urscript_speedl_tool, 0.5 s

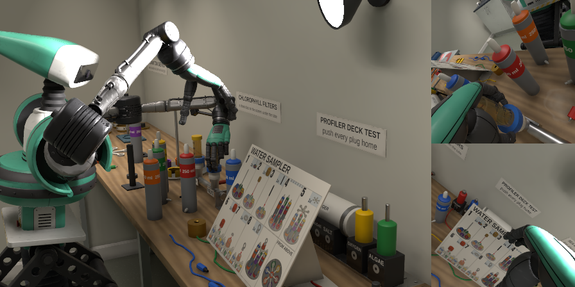R -34 237 1267, 0 100 0, 91 0 41, 96, tips 15 -12 123, 21 106 124, 4 106 125, -13 107 122, -28 104 102. L -23 491 1748, 1 100 -1, 24 0 97, 44, tips 13 -17 124, 24 -78 125, 5 -75 126, -10 -43 56, -22 -42 51. Base. Camera 623, -1 23 97, 100 4 0

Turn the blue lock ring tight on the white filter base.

speedl(in_tool([0.000, 0.000, 0.000, 0.00, 0.00, 0.00]), a=5) # right
rq_move(0) # right
set_thumb([0.000, 0.000, 0.000]) # right
set_index([0.000, 0.000, 0.000]) # right
set_middle([0.000, 0.000, 0.000]) # right
set_ring([0.000, 0.000, 0.000]) # right
set_little([0.000, 0.000, 0.000]) # right
speedl(in_tool([0.002, 0.007, -0.003, -0.01, 0.01, -1.92]), a=5) # left
rq_move(103) # left
set_thumb([-0.001, 0.018, 0.000]) # left
set_index([0.000, -0.015, 0.000]) # left
set_middle([0.002, -0.019, 0.001]) # left
set_ring([0.000, 0.004, 0.006]) # left
set_little([-0.001, 0.002, 0.008]) # left
set_base([0.000, 0.000, 0.000])
